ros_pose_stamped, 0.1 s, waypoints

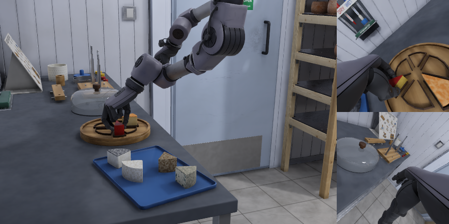R 617 82 148, 0 0 -100, 100 0 0, 96, tips 15 -12 123, 26 105 124, 5 106 125, -16 106 122, -40 102 103. L 400 404 50, 0 -2 -100, -34 -94 2, 21, tips 15 -27 125, 22 -61 125, 5 -65 125, -12 -43 56, -28 -40 51. Base. Camera -706 953 466, 79 -54 -29, -56 -83 0
right_pose: {position: {x: 0.6173, y: 0.0820, z: 0.1483}, orientation: {x: 0.707, y: 0.707, z: 0.000, w: 0.000}}
right_gripper: {position: 0.0960}
right_thumb: {thumb_x: 0.0150, thumb_y: -0.0120, thumb_z: 0.1231}
right_index: {index_x: 0.0259, index_y: 0.1054, index_z: 0.1244}
right_middle: {middle_x: 0.0050, middle_y: 0.1063, middle_z: 0.1253}
right_ring: {ring_x: -0.0161, ring_y: 0.1062, ring_z: 0.1217}
right_little: {little_x: -0.0397, little_y: 0.1020, little_z: 0.1032}
left_pose: {position: {x: 0.3999, y: 0.4040, z: 0.0500}, orientation: {x: 0.985, y: -0.171, z: 0.000, w: 0.010}}
left_gripper: {position: 0.0207}
left_thumb: {thumb_x: 0.0149, thumb_y: -0.0270, thumb_z: 0.1247}
left_index: {index_x: 0.0216, index_y: -0.0606, index_z: 0.1255}
left_middle: {middle_x: 0.0050, middle_y: -0.0649, middle_z: 0.1250}
left_ring: {ring_x: -0.0118, ring_y: -0.0426, ring_z: 0.0558}
left_little: {little_x: -0.0278, little_y: -0.0402, little_z: 0.0508}
base: {forward: 0.0000, left: 0.0000, turn_left: 0.000}

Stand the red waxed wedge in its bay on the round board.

right_pose: {position: {x: 0.6171, y: 0.0826, z: 0.1475}, orientation: {x: 0.707, y: 0.707, z: 0.000, w: 0.000}}
left_pose: {position: {x: 0.3999, y: 0.4041, z: 0.0500}, orientation: {x: 0.985, y: -0.171, z: -0.002, w: 0.008}}
left_gripper: {position: 0.0222}
left_thumb: {thumb_x: 0.0150, thumb_y: -0.0272, thumb_z: 0.1243}
left_index: {index_x: 0.0216, index_y: -0.0612, index_z: 0.1253}
left_middle: {middle_x: 0.0050, middle_y: -0.0657, middle_z: 0.1248}
left_ring: {ring_x: -0.0116, ring_y: -0.0422, ring_z: 0.0562}
left_little: {little_x: -0.0275, little_y: -0.0399, little_z: 0.0510}
